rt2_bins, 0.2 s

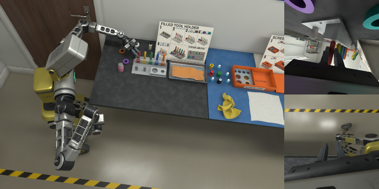R 208 -326 182, 0 0 -100, -100 7 0, 25. L 580 260 84, 55 -71 -43, 79 61 0, 16. Base. Camera 317 -815 1387, 15 48 -87, 98 -20 6

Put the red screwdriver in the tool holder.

0 128 128 128 128 128 128 198 128 129 128 128 128 128 185 128 128 128
